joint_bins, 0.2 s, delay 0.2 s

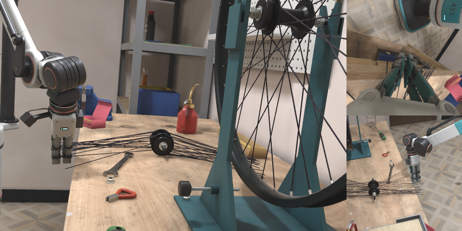R joints 10 37 132 16 114 -61, 568 -27 -4, -35 32 -88, -73 49 47, 6. Torso joints 18. Camera 1303 -672 275, -52 84 -15, 84 54 10

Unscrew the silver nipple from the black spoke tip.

126 121 129 122 116 128 0 128
